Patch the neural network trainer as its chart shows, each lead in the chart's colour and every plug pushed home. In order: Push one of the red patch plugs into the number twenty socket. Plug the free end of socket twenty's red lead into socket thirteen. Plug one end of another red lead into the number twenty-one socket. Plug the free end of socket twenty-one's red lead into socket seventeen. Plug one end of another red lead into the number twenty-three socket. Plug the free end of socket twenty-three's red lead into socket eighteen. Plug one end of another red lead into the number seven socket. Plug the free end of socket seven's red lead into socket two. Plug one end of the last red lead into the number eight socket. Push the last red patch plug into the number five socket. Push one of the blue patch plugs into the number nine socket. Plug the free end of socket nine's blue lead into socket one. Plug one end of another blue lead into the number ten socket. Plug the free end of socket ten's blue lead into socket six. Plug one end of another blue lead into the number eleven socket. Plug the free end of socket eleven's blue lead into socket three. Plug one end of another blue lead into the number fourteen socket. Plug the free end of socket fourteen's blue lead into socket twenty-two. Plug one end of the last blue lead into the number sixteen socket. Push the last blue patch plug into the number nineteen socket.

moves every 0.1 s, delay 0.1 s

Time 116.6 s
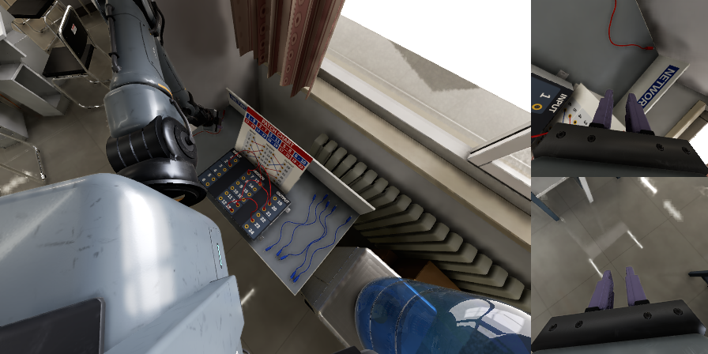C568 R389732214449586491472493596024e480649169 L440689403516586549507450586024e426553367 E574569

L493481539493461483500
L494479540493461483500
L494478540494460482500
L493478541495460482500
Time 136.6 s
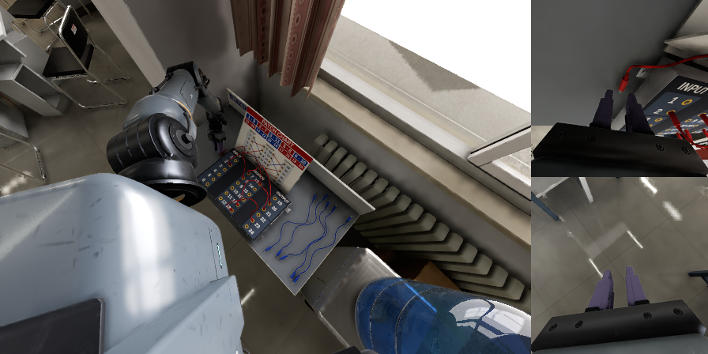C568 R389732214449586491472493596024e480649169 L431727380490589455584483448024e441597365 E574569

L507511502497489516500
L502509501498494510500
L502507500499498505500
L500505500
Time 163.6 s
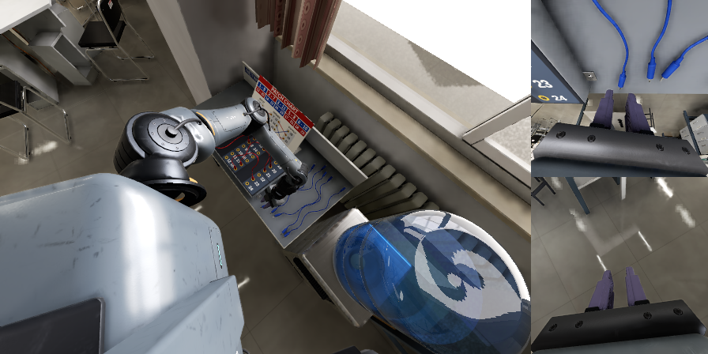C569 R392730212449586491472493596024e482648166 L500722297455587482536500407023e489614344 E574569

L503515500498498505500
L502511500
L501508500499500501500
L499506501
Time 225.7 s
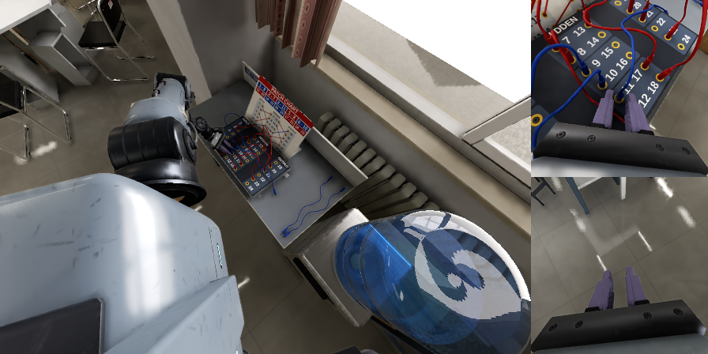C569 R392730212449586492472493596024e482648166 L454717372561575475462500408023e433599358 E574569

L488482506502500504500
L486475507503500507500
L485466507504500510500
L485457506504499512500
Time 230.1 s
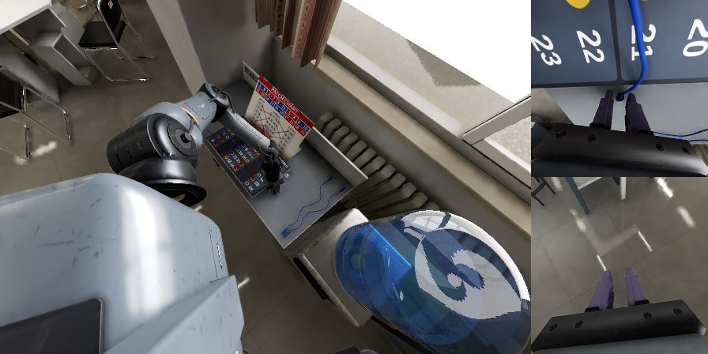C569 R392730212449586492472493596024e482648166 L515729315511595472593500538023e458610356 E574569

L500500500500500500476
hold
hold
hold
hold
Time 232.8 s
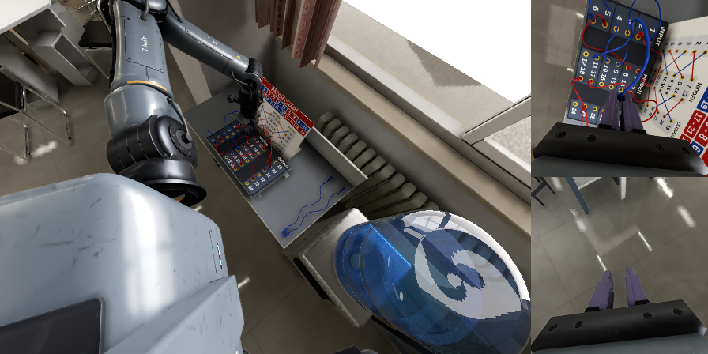C569 R392730212449586492472493596024e482648166 L480669378486598516573499568010e435553366 E574569

L460500542519515515500
L462510540518515513500
L463523537517515511500
L471539528513513508500
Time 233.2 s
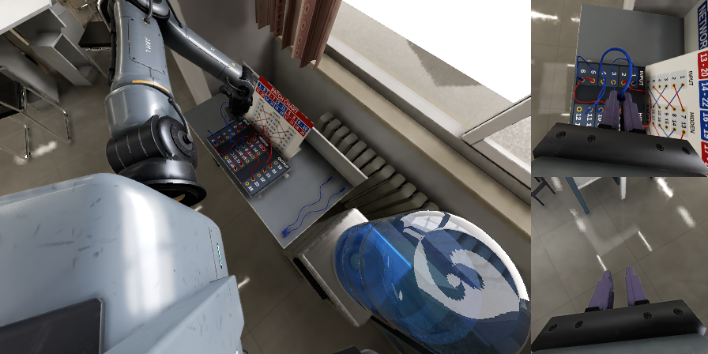C569 R390734211449586491471493595024e481651167 L459675397473585546586499551010e432557366 E574569

L479552519509510505500
L487559512505506502500
L493561507
L497554503501501500500
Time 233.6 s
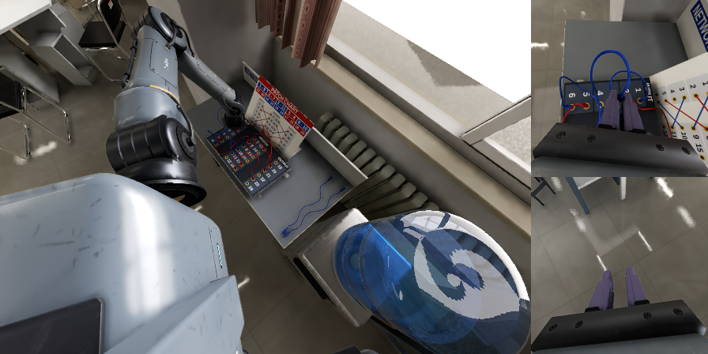C569 R390734211449586491471493595024e481651167 L451698405474577559592500540010e434572367 E574569

L499545500
L500532499
L500520499
L500509499
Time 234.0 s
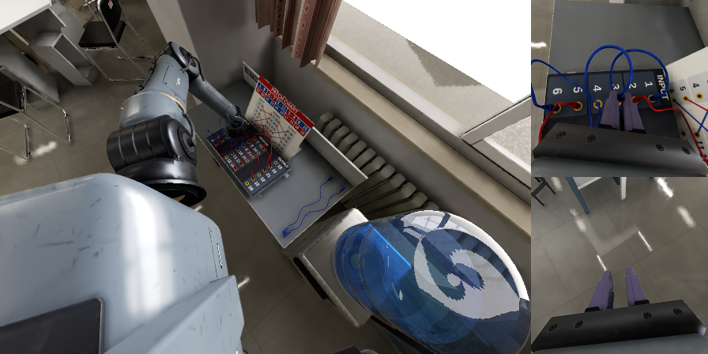C569 R390734211449586491471493595024e481651167 L450715406474576559592500540010e436589365 E574569

hold
hold
hold
L500498500500496500500
L500496500500490500500
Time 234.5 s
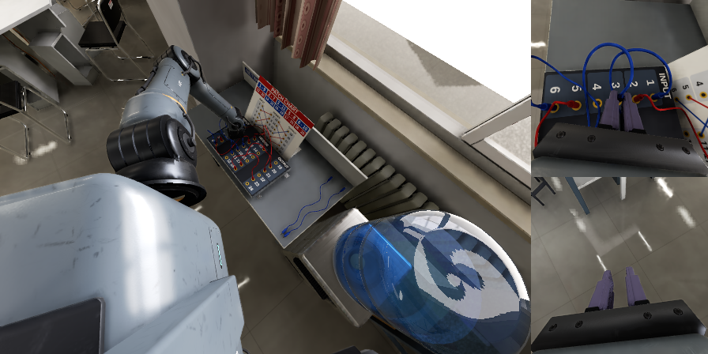C569 R390734211449586491471493595024e481651167 L451716405475576559592500540010e437591364 E574569

L501496500500484500500
L501496500500481500500
L500497500500479500500
L500500501500479500500
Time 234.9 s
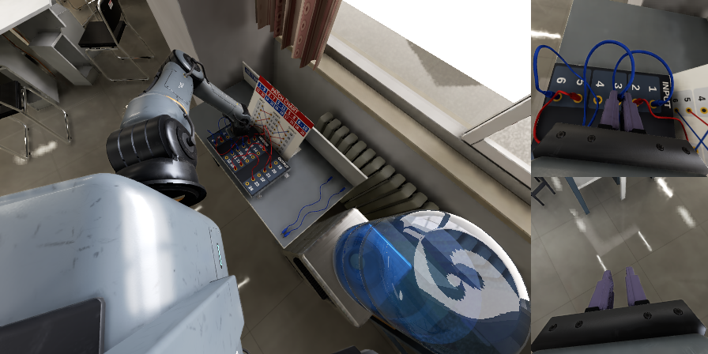C569 R390734211449586491471493595024e481651167 L451715405463577552581500558010e439594364 E574569

L500502501500481501500
L500504500500485501500
L500505499500491500500
L500504499500495500500
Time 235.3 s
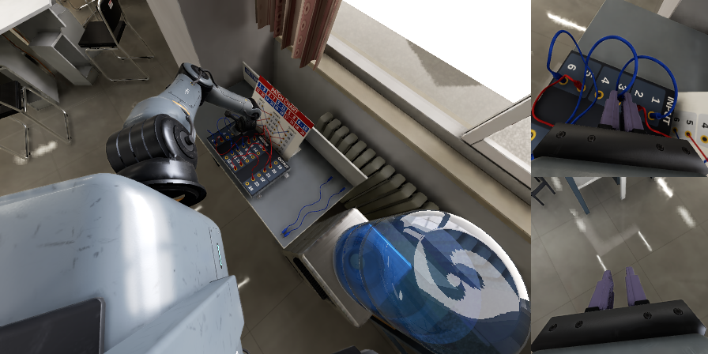C569 R390734211449586491471493595024e481651167 L451715406449576540561500579010e445602362 E574569

L500502500
hold
hold
hold
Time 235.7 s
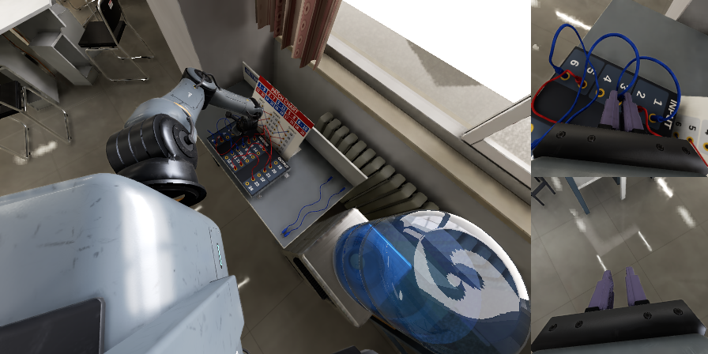C569 R390734211449586491471493595024e481651167 L451716405447576537558500582010e446604361 E574569

L504503498
L507506496
L506506501
L502502508
L496500509
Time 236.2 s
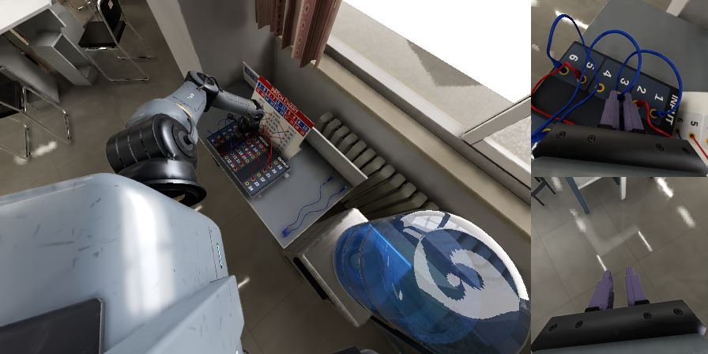C569 R390734211449586491471493595024e481651167 L453718405447576537558500582010e448606360 E574569

L493500507
L490500502
L490500496
L493500492
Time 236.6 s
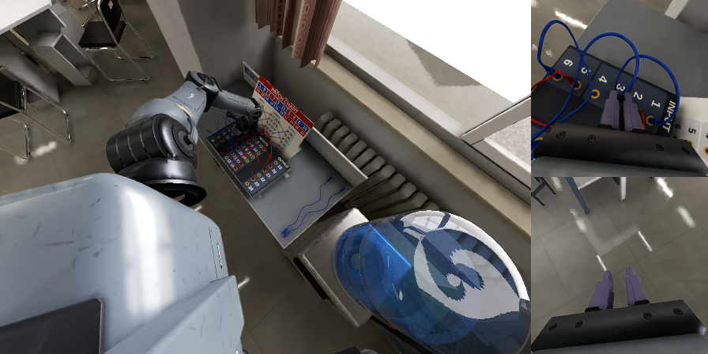C569 R390734211449586491471493595024e481651167 L450718408447576537558500582010e447605360 E574569

L498500491
L504500491
L508500493
L510500498
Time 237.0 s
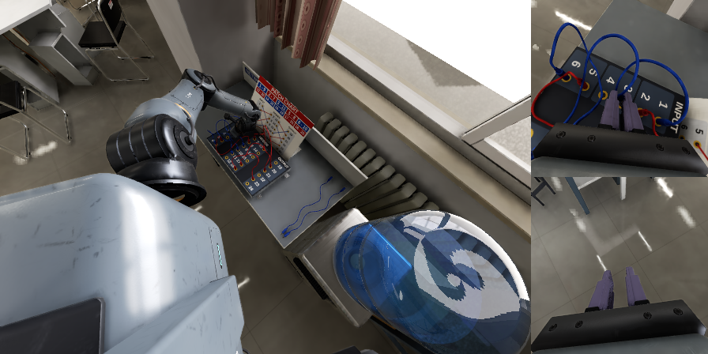C569 R390734211449586491471493595024e481651167 L449718404448576537558500581010e445604360 E574569

L509499502
L502498505
L495497507
L494500505
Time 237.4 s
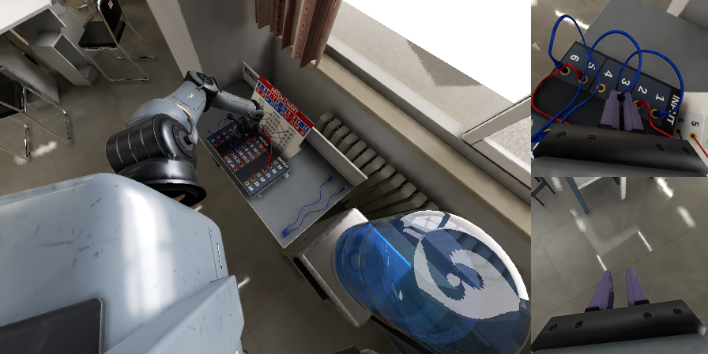C569 R390734211449586491471493595024e481651167 L452718404447577537558500582010e447605360 E574569

L498503502
L500505499
L500504499
L500503500
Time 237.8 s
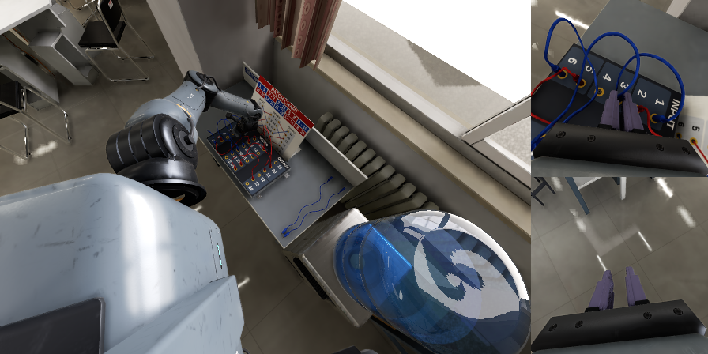C569 R390734211449586491471493595024e481651167 L451719406447577537558500582010e447606360 E574569

L500504500
hold
hold
L500509499500500499500
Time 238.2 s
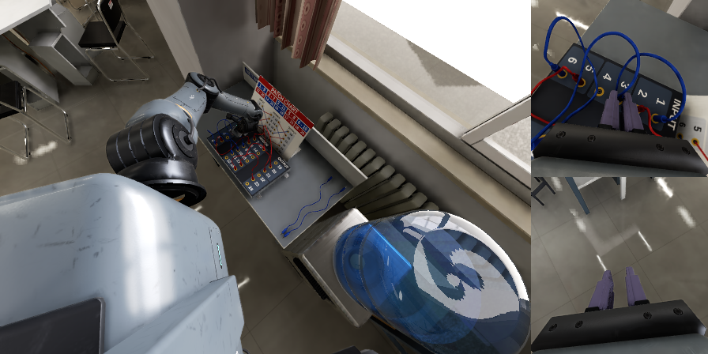C569 R390734211449586491471493595024e481651167 L451719406447576537558500582010e447606360 E574569

L500514497499500498500
L500519495499500497500
L501515494499500497500
L501514494498500498500
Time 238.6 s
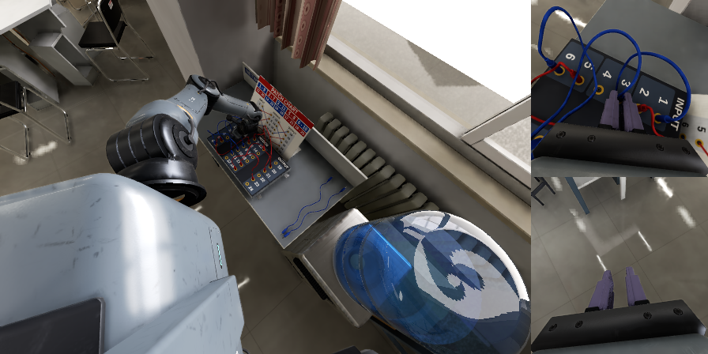C569 R390734212449586491471493595024e481651167 L451722405448577537558500582010e448608359 E574569

hold
L501513494
hold
hold
L501506497500500499500
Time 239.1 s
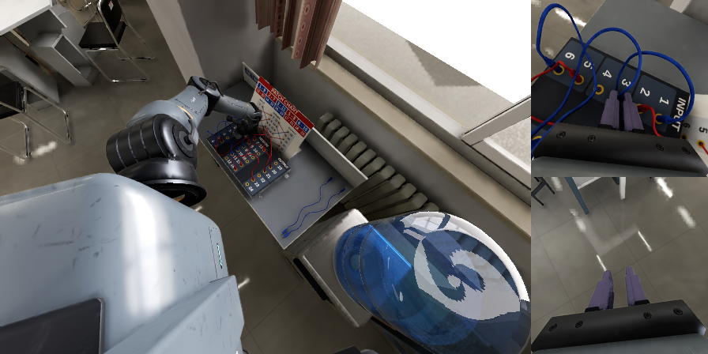C569 R390735212449586491471493595024e481651166 L451723405448577537557500582010e448609358 E574569

L500501500500500500514
L500500500500501501500
hold
hold
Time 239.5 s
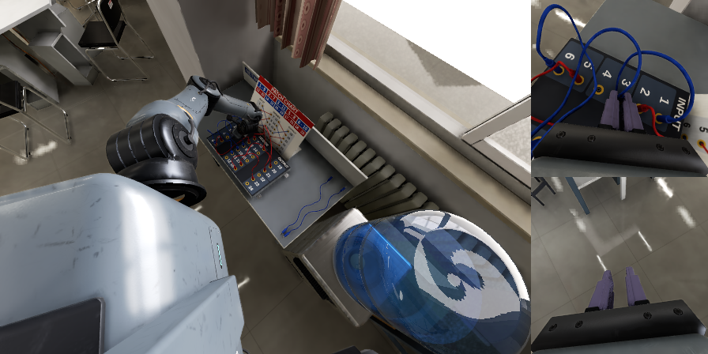C569 R390734211449586491471493595024e481651167 L451722406447577537558500582010e448608359 E574569

hold
L500500500
hold
hold
L503495498
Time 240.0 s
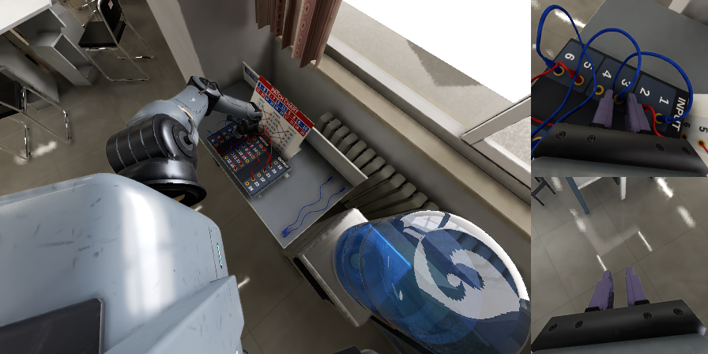C569 R390734211449586491471493595024e481651167 L451722406447576537558500581024e448608359 E574569

L506489496499500499500
L510479493497500496500
L513469491496499493500
L514457491493499490500
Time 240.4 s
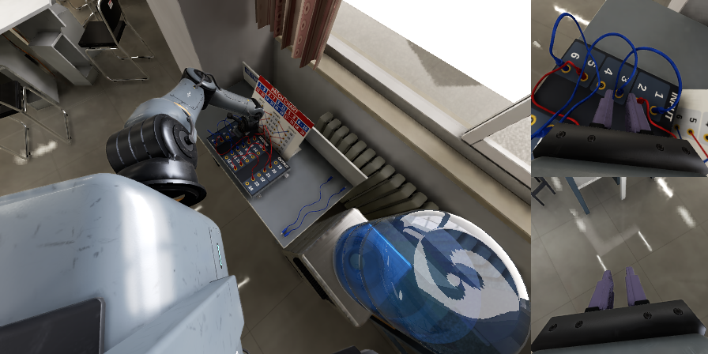C569 R390734211449586491471493595024e481651167 L454715403451580535558500581024e446604361 E574569

L514448491492500489500
L513441492495499490500
L515441491497498492500
L525448486499498492500
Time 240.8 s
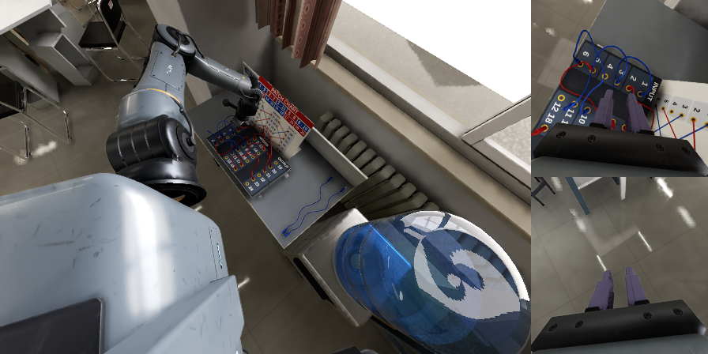C569 R390734211449586491471493595024e481651167 L460692399463589528557497582024e438580367 E574569

L538458481501497489500
L548472477501494485500
L553483475501492483500
L556492474501491481500
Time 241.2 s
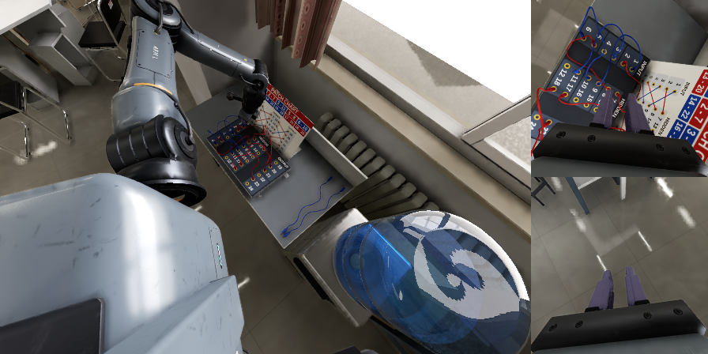C569 R390734211449586491471493595024e481651167 L478676391479594528550486586024e435565368 E574569

L557498473501490480500
L557502473501488480500
L557504474500487481500
L557506474499487482500
